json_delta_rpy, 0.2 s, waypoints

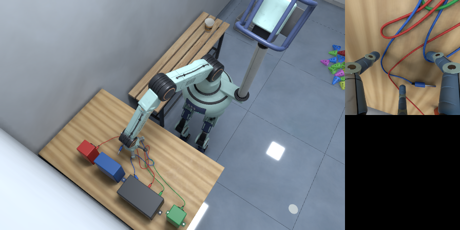R 503 -173 29, -18 -13 -97, 92 -37 -12, 111, tips 0 -63 147, 55 33 147, -55 31 147. Base. Camera 861 333 1551, -39 -25 -89, -57 82 2

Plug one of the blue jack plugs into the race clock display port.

{"arm": {"position": {"x": -26.7, "y": -13.3, "z": -1.0}, "rotation": {"roll": -0.5, "pitch": 0.5, "yaw": -2.0}, "grip": 0.76, "thumb": {"thumb_x": 0.0, "thumb_y": -0.2, "thumb_z": -0.3}, "index": {"index_x": -4.5, "index_y": -1.3, "index_z": -0.1}, "middle": {"middle_x": -0.2, "middle_y": 0.0, "middle_z": -0.3}}, "base": {"forward": -0.1, "left": 0.0, "turn_left": 0.0}}
